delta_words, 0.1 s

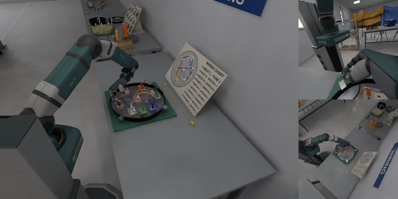R -168 638 734, 20 63 -75, -97 0 -25, 1, tips 15 35 124, 16 58 125, 7 45 62. Base. Camera 766, 0 65 76, 100 0 0

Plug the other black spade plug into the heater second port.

R left 38 down 14 away 35 tipaway 2 ccw 9 close 1t502513496i502487496m500500500 B500500500
